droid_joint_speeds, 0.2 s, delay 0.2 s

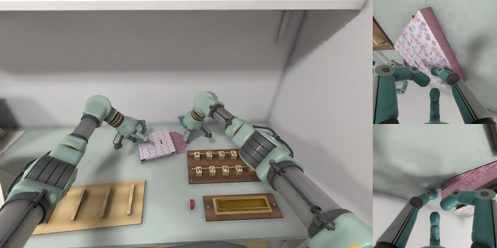R joints 71 6 -55 38 82 -80 -53, 738 -71 16, 34 28 -90, -20 95 22, 10, tips 0 -1 147, 17 10 109, -16 10 109. L joints 65 13 -35 41 101 -101 -35, 684 111 34, 11 -57 -82, -16 80 -58, 10, tips 0 -1 146, 16 -9 109, -16 -10 108. Torso joints 338. Base. Camera 113 -9 565, 78 -8 -62, -10 -100 0

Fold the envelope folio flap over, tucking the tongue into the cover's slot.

[-0.07, 0.07, -0.03, 0.28, -0.03, -0.08, 0.23, 0.93, 0.000, 0.000, 0.000, 0.000, 0.000, 0.000, 0.000, 0.000, 0.000, 0.00, 0.00, 0.00, -0.01, 0.00, 0.00, 0.00, 0.90, 0.000, 0.000, 0.000, 0.000, 0.000, 0.000, 0.000, 0.000, 0.000, 0.000, 0.000, 0.000, 0.00]
